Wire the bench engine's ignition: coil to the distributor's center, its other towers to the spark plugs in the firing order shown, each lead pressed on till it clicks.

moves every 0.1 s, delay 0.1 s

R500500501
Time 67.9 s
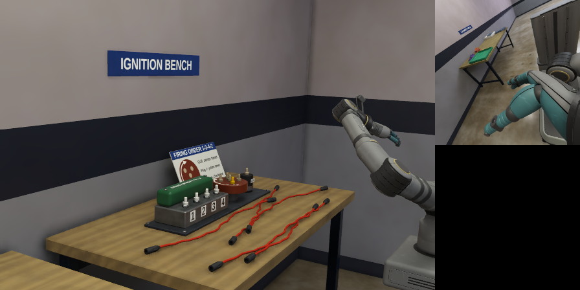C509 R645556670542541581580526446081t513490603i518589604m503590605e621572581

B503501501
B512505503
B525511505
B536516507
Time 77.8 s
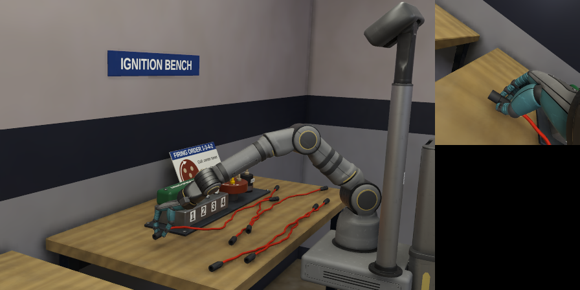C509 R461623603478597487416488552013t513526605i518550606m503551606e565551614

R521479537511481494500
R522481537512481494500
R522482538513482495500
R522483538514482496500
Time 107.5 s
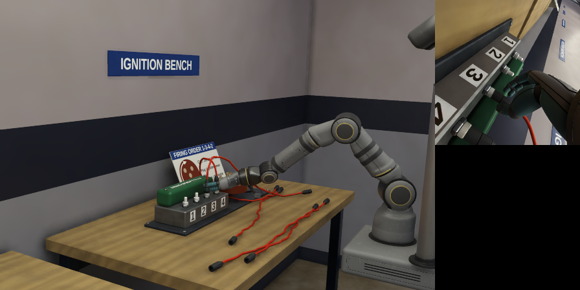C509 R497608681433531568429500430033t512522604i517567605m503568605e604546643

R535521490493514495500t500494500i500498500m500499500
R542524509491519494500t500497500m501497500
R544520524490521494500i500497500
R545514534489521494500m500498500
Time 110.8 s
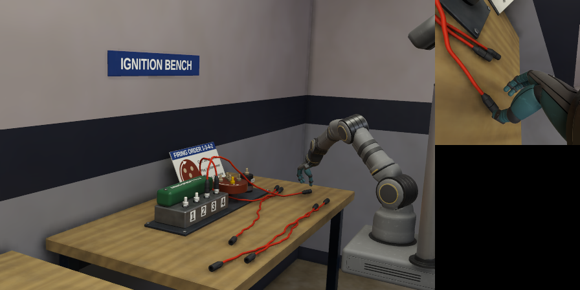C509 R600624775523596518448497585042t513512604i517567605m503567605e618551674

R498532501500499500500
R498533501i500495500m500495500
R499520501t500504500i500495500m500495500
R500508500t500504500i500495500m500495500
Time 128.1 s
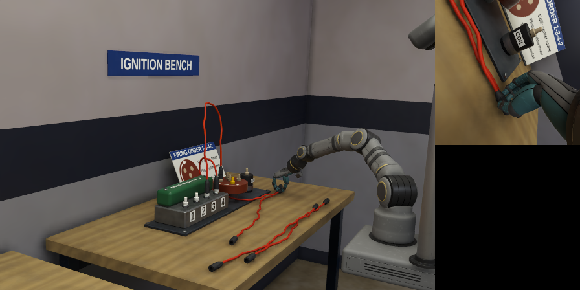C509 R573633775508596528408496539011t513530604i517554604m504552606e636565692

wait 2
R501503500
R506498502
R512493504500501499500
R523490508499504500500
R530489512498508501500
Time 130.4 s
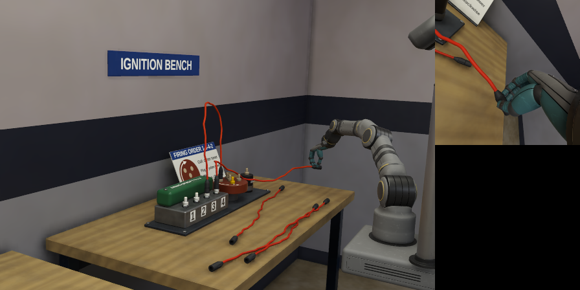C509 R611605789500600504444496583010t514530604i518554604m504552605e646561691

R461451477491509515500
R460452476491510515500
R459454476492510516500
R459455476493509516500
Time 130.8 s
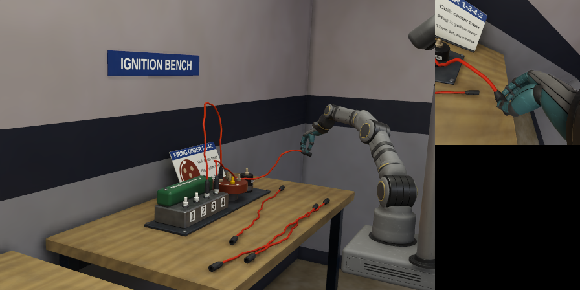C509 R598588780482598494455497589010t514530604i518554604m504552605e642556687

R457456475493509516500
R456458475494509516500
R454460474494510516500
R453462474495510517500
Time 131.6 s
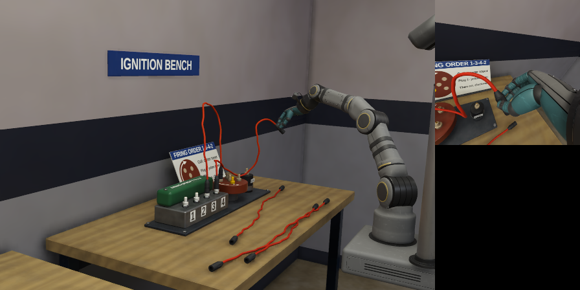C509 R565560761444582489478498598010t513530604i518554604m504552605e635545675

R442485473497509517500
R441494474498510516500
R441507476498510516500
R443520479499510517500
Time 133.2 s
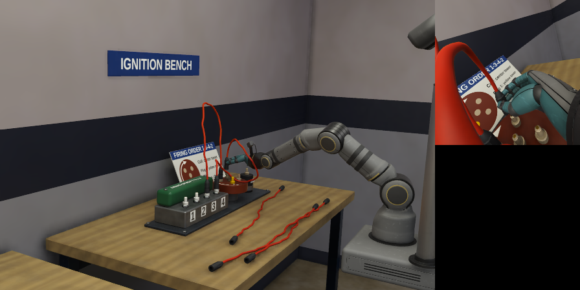C509 R513598746406530519520500598010t513530604i518554604m504552606e598557655

hold
R508486500500500501500
R515471499501500502500
R520453500502500504500
R519443502503500505500
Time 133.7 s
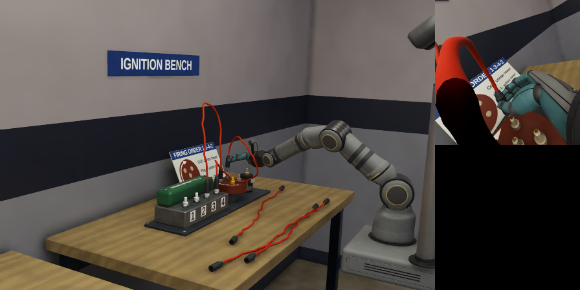C509 R516594746406528520521500598010t513530604i518554604m504552606e601554655

R517437505504500506500
R514436507504500507500
R511435508505500508500
R509434509505500508500
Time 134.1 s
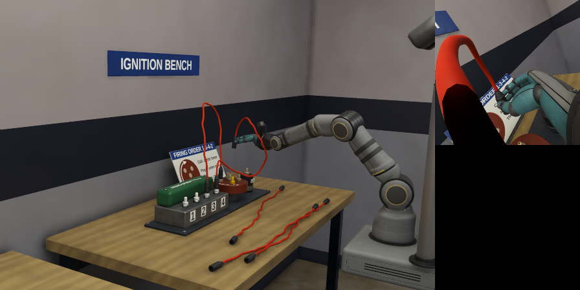C509 R522573748404521521521497598010t513530604i518554604m504552606e609545654

R507433509505500508500
R506433510505500508500
R505434510505500508500
R504435510504500507500t503518493
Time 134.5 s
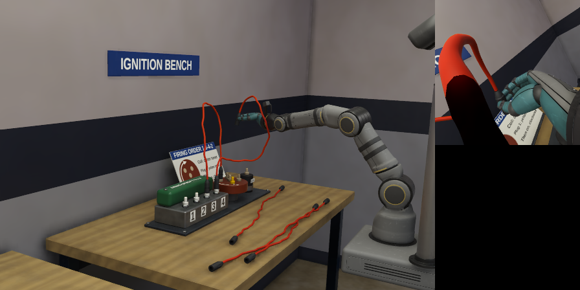C509 R524550751403510522521494598010t513530604i518554604m504552606e615542656

R503441508503500506500
R502450506503500504500
R502468503
R501484501
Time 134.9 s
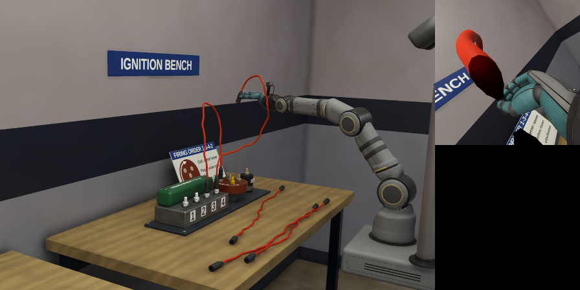C509 R525528754402502522522491597010t513530604i518554604m504552606e616543660

hold
hold
hold
hold
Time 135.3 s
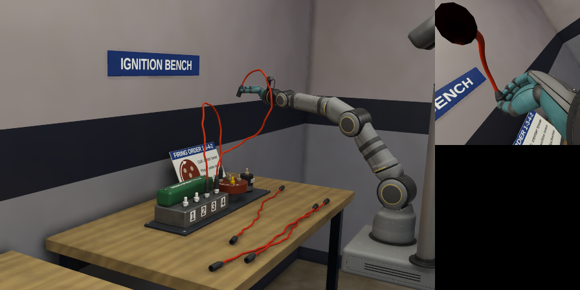C509 R525524754402501522522491597010t513530604i518554604m504552606e616544661

hold
hold
hold
hold
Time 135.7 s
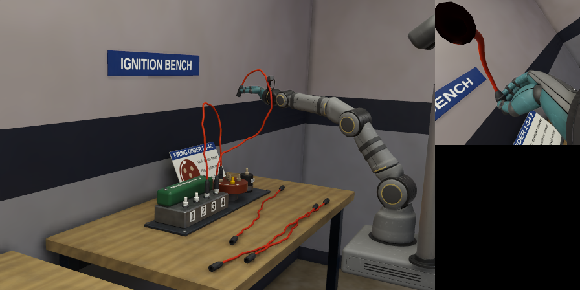C509 R525524754402501522522491597010t513530604i518554604m504552606e616544661

R500501501500500501500
R499509501503496506500
R497519499507493511500e508500508
R495536495509496513500e498501500
R492551489509502512500e485504492
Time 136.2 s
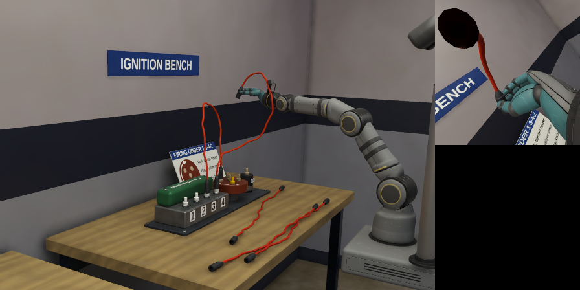C509 R525527754402495519519489598010t513530604i518554604m504552606e618544662

R491562486506510507500
R493565486502516502500
R494566485498520497500
R494564484495521493500
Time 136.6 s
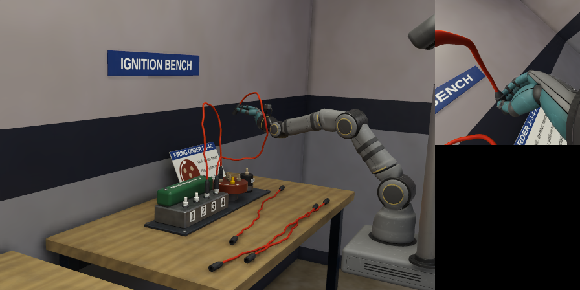C509 R522546750405483525527484595010t513530604i518554604m504552606e612545659

R493561485492520490500
R492557486490518488500
R492553488488516486500
R492550490487515485500
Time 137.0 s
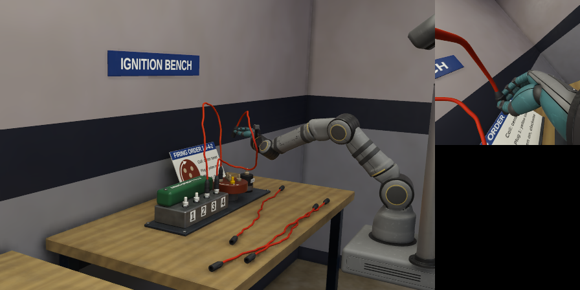C509 R520568745412495548548486587010t513530604i518554604m504552606e604549653

R490549493486514485500
R488549496486513485500
R486547502488510488500
R486542507490507491500
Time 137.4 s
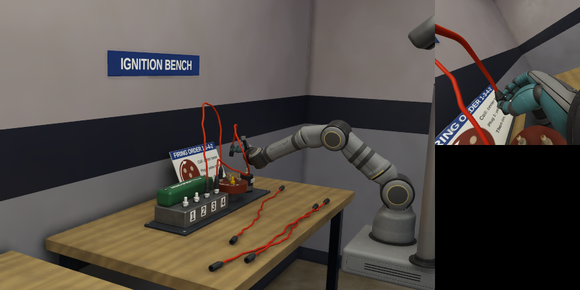C509 R517587743423518561560489579010t513530604i518554604m504552606e599555653

R490528507494503495500
R495514504497501497500
hold
hold
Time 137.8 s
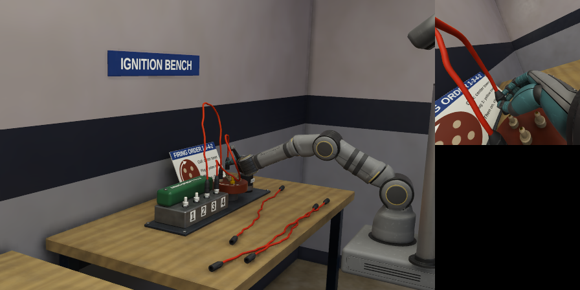C509 R514598744429530564564490576010t513530604i518554604m504552606e594563656

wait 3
R500499501
R500498501
hold
R501499501t503518493m500491496
hold
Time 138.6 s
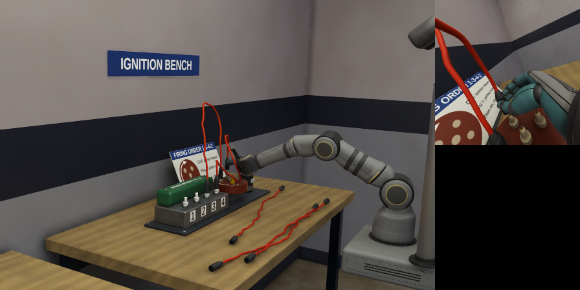C509 R513598745429531563564490576010t513530604i518554604m504552606e594563656

hold
R501504501
R501507501
R501509501
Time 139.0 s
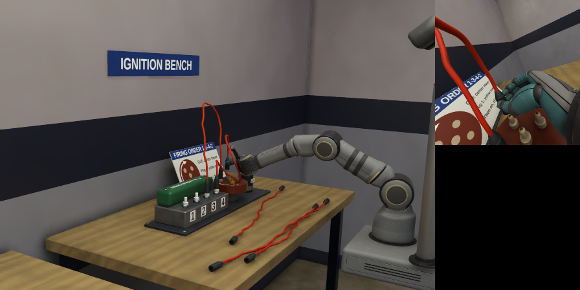C509 R514598745429530563564490576010t514530604i518554604m504552606e594563657

R501507501
R500508500
R500508500
R500507500
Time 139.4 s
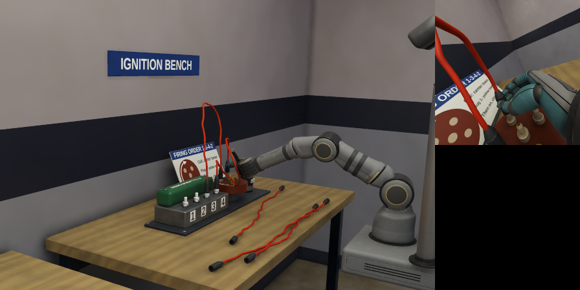C509 R514602745429531563564490576010t514530604i518554604m504552606e593565657

hold
hold
R500501501
hold
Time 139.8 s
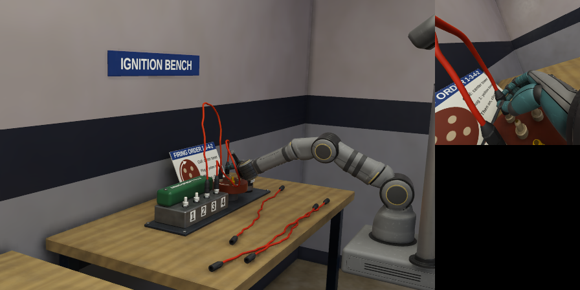C509 R514603745429530564564490576010t515530604i518554604m504552606e593565657

Rt502522490i499488496m500491495
R499504499t503529485i499483494m500488494
R498508497t503530484i499482493
R497512496i499481493m500487494
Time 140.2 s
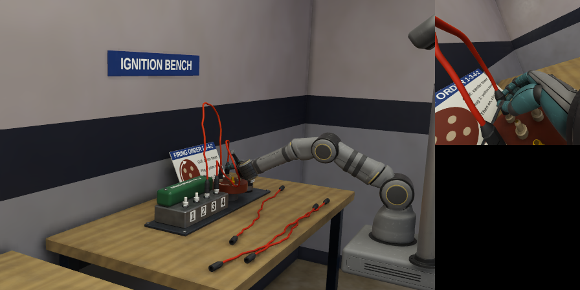C509 R514603745429530564564490576009t515531604i517554604m504552605e593565657

R496516496
R495518497499500500500
R494521497t502527485i501479492m501485493
R493520497t502527485i501479492m501486494
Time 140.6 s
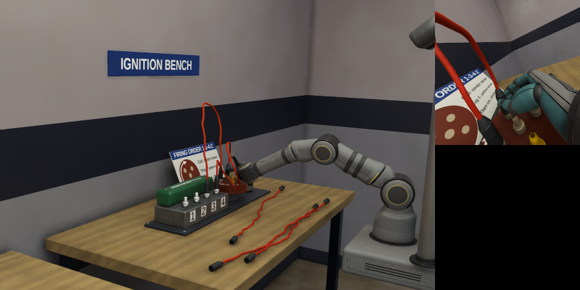C509 R514605744429529564564489576008t515533603i515555605m503553606e592567657

hold
hold
hold
R497504499
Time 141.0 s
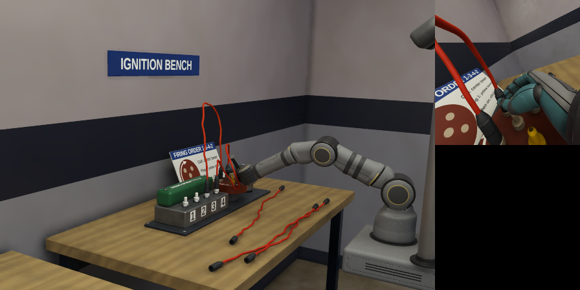C509 R514606744430528565565488575008t516534603i516555605m505554606e591568657

R500496500
R501494501
hold
Rt504528484i502480492
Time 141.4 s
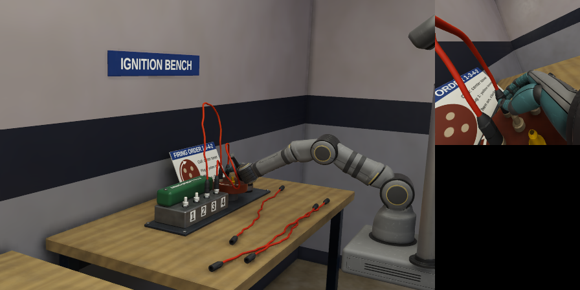C509 R514606744429530564564489576008t514533603i515555605m504553606e592566656

R500498499
hold
hold
hold
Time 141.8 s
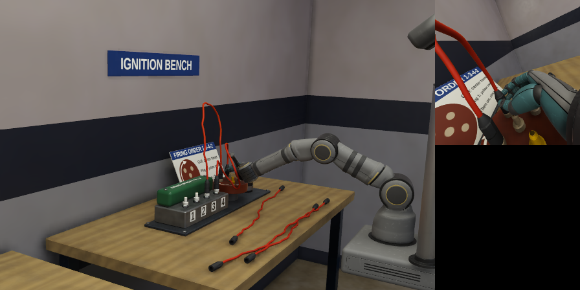C509 R514605744429531564564490576008t514533603i519554605m505553606e593566656

hold
Rt506529483
hold
hold
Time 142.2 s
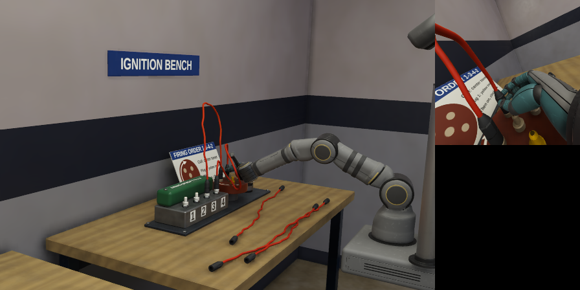C509 R514605744429531564564490576008t514533603i519554605m505553606e593566656

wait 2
R501499500t505524488i498484494m499489496
Rt502510496i499494498m500496498
Rt500499500i500501500m501500500
R500500500t500499500m501501500
Rt500499500i501502500m500502500
R502499499t501499500i501502500m500502500
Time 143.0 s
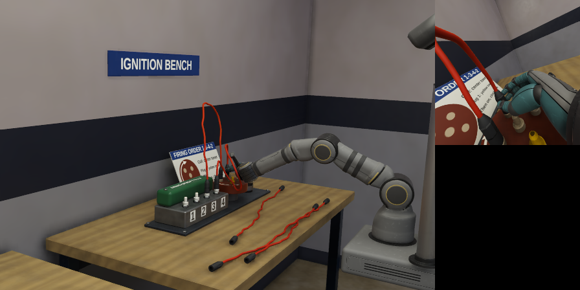C509 R514605744429530564564490576013t513530604i519556605m505554607e593566656

R512493493t500495499i500505500m500505499
R524488488499498499500t500486500i499510500m500509499
R530487489496493495500t499484500i499512500m499510499
R530490494493488491500t499488501i499508500
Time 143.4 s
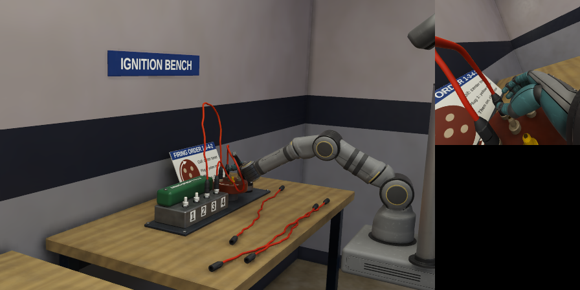C509 R517603742429531563563490577024t513524604i519562605m505560606e595561655

R528494501492485488500i499502500
R527497505492483487500i499498500
R526498509492483486500t500499500
R526499511492483486500
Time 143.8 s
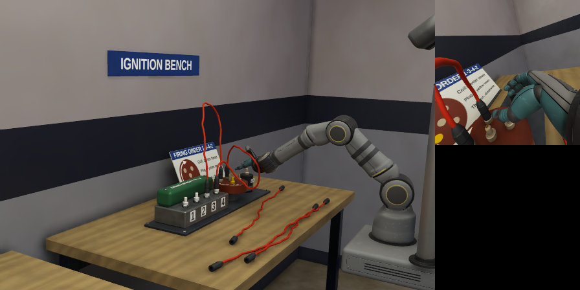C509 R527601741424544548549489587043t512512605i518568605m504567605e605548653

R524500513493483485500i500499500
R523502514495482485500
R522503515495482485500
R522503516496483485500
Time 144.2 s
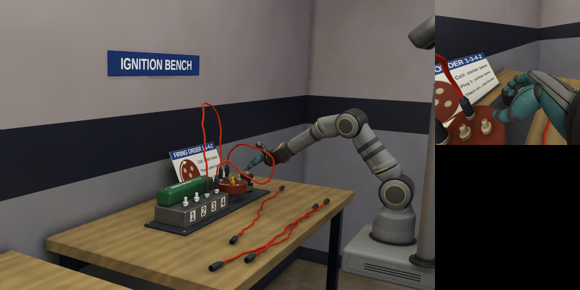C509 R535602745426561528527489596042t512512605i518567605m504567605e613543655

R521503517497483484500
R520503517498483484500
R519504517499482484500
R519505518499483485500
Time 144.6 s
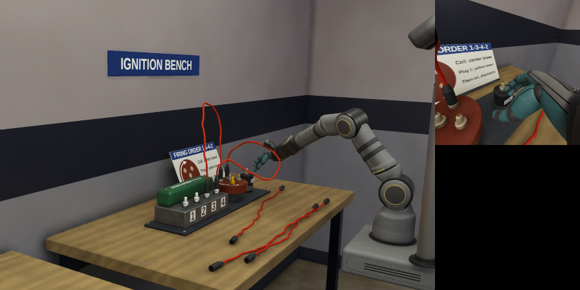C509 R543603750435575511504489599042t512512605i518567605m504567605e612544657

R518505518500483485500
R517505518501483484500
R517506518502483484500
R517506519503483485500e498516520
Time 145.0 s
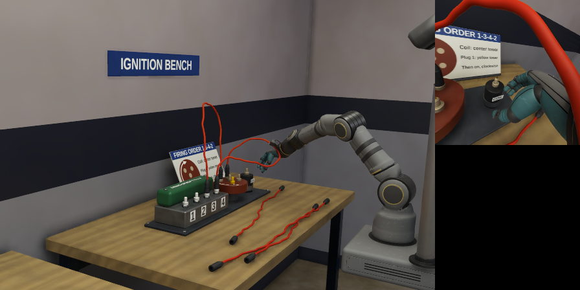C509 R549606756449586499481490598042t512512605i518567605m504567605e612548663

R517506519504483485500
R516506518505482485500
R515506517505482485500
R515507517506483486500
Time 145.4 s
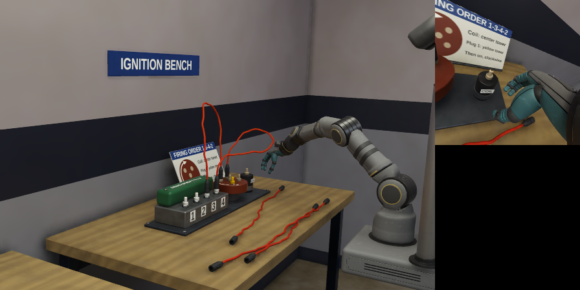C509 R555608763467594495459490591042t512512605i518567605m504567605e612553670

R515508518507483487500
R515508518508483487500
R515509517508483487500
R515509517509483487500
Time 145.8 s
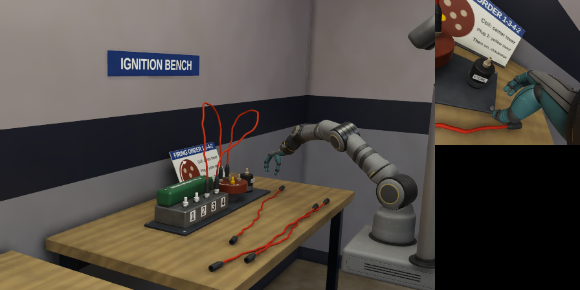C509 R561611769484599498440492579042t512512605i518567605m504567605e613559678

R515509517510483488500
R515509517510483488500
R515510516511483489500
R515511516512483489500
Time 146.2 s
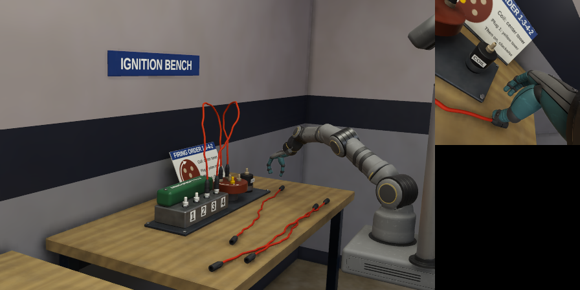C509 R567614775498600508423493564042t512512605i518567605m504567605e615565683

R514512515512483490500
R514514515512483491500
R512517513512484492500
R511518511511486493500
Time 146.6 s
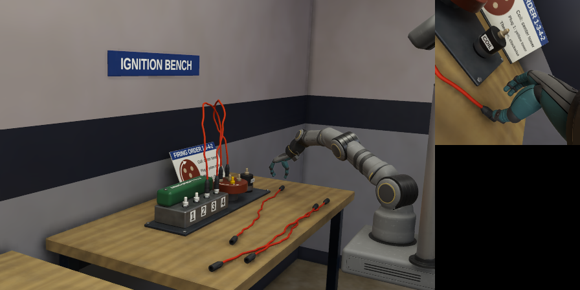C509 R572619782507597524411495546042t512512605i518567605m504567605e617569687

R506513507508491496500
R503507503504495498500
hold
hold
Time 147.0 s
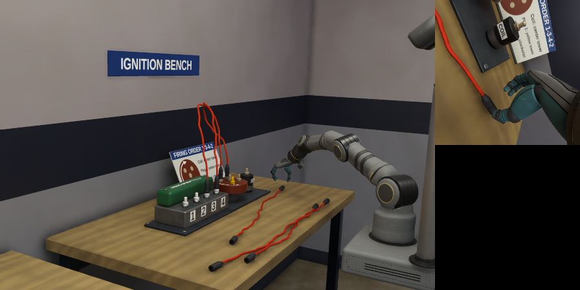C509 R574623785509593535406496533042t512512605i518567605m504567605e619570689

hold
hold
hold
hold
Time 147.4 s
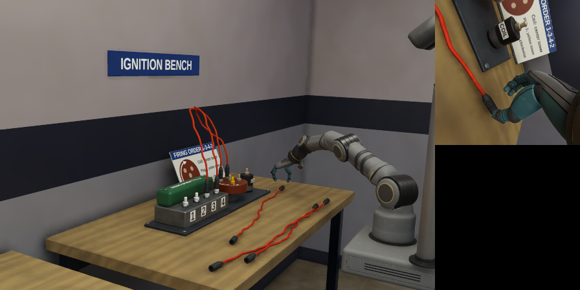C509 R575624785509593535406497533042t512512605i518567605m504567605e619570689

hold
R499500499
hold
hold
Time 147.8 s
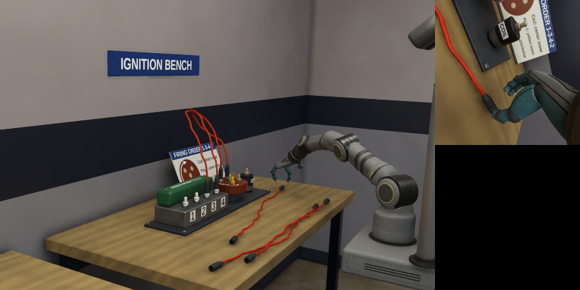C509 R575624785509593535406497533042t512512605i518567605m504567605e619570689

hold
hold
hold
hold
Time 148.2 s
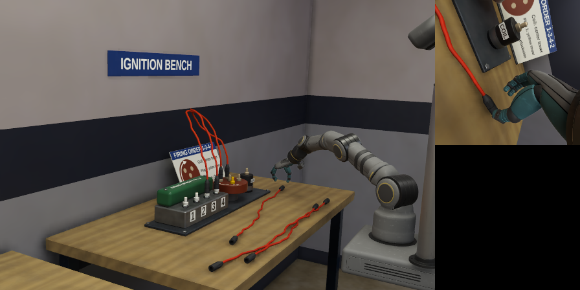C509 R574624785509593535406497533042t512512605i518567605m504567605e619570688

hold
hold
hold
R501516503500502500500t500505500i500495500m500495500
R502531505500503500500
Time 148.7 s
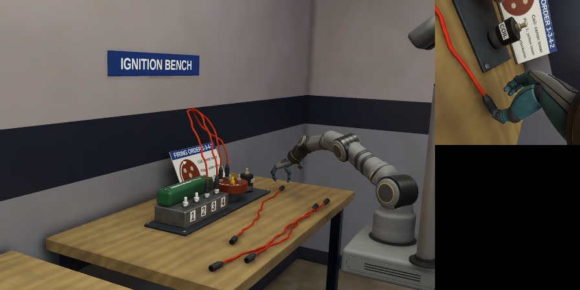C509 R574624785509593535406497533042t512512605i518567605m504567605e619570688

R501532505t500505500i500495500m500495500
R501520503t500504500i500495500m500495500
R500508501t500504500i500495500m500495500
Rt500504500i500495500m500495500
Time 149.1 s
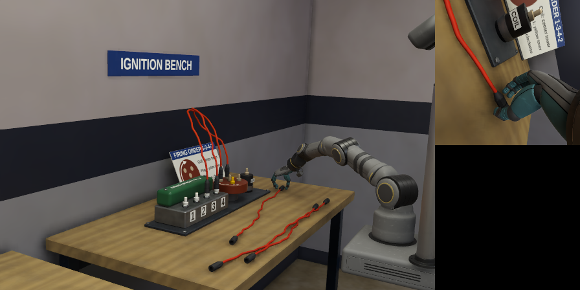C509 R575633786510593535406497535031t513518605i518561605m504561605e619574690

Rt500504500i500495500m500495500
Rt500505500i500495500m500495500
Rt500505500i500495500m500495500
Rt500505500i500495500m500495500
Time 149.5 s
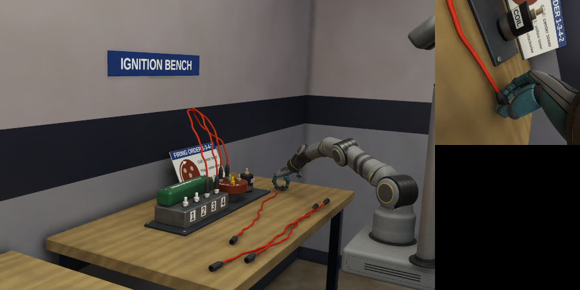C509 R575634786510593535406497535019t513522605i518554605m504554605e619574690

Rt500501500i500495500m500499500
Rt500507498i500496499m500498499
Rt501516495i499492497m500496498
Rt502522492i499488495m500494497
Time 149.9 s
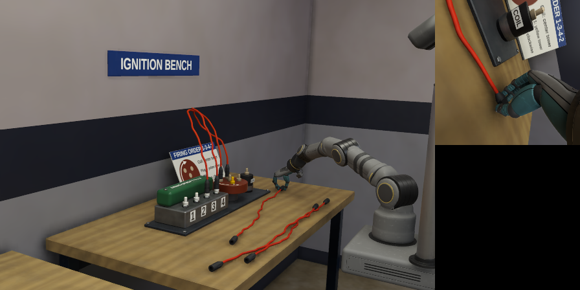C509 R575633786510593535406496535015t513524605i518551606m504552606e619574690

Rm500494497
R500498500499501500500i500487495m500493498
R501488498498503501500m500493498
R501478496495506502500i499487495
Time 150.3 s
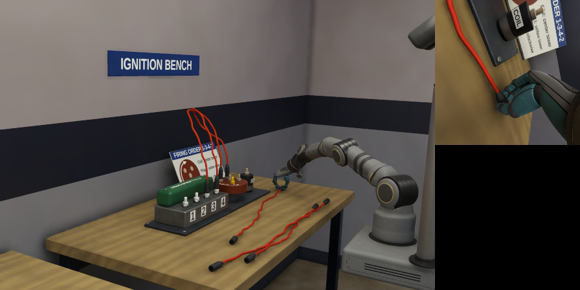C509 R575633786510593535407497535012t513526604i518551605m504551605e619574690

R502472492492510504500
R501472489489514506500
R500476486487517508500
R497477484486517509500
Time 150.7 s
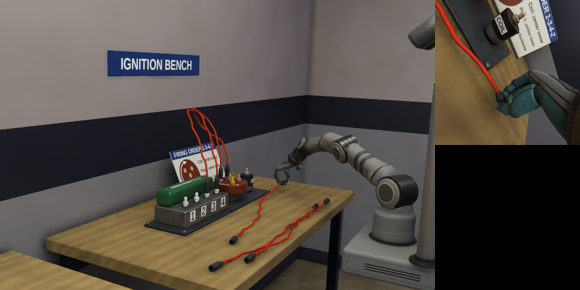C509 R575626784509596525411496545012t513526604i517551605m503551605e618570688

R494479484486517510500
R490481485486516511500
R487481487486516512500
R486482489487515513500
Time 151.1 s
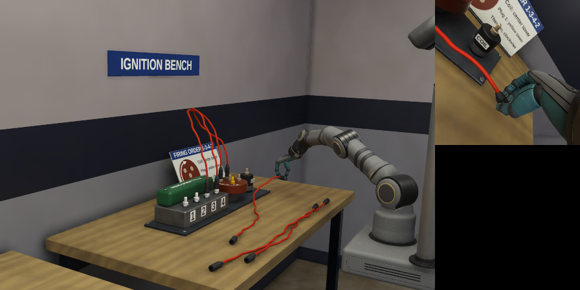C509 R573618778501600507423496563012t513526604i517551605m503551605e617566685

R484482491488515513500
R482483493488514514500
R481484495488514515500
R482485496488513516500
